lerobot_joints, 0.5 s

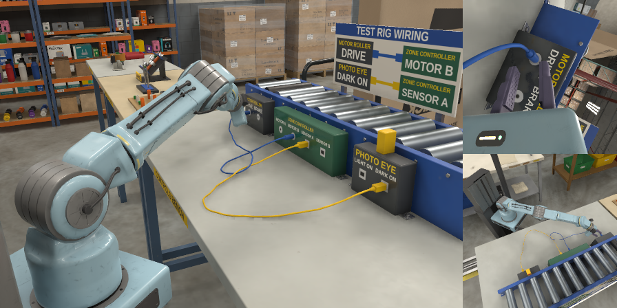R joints 8 70 43 53 74 -21 -31, 913 115 81, 89 13 -44, 35 43 83, 30. Torso joints 483. Base. Camera -348 -551 448, 81 46 -35, 48 -88 -4
{"j1.pos": 8.2, "j2.pos": 70.4, "j3.pos": 42.7, "j4.pos": 53.1, "j5.pos": 73.5, "j6.pos": -21.1, "j7.pos": -30.6, "grip.pos": 42, "t1.pos": 482.7, "forward.pos": 0.0, "left.pos": 0.0, "turn_left.pos": 0.0}

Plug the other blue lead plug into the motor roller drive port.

{"j1.pos": 11.5, "j2.pos": 59.6, "j3.pos": 47.4, "j4.pos": 71.6, "j5.pos": 66.9, "j6.pos": -31.3, "j7.pos": -14.1, "grip.pos": 42, "t1.pos": 483.0, "forward.pos": 0.0, "left.pos": -0.1, "turn_left.pos": 0.0}
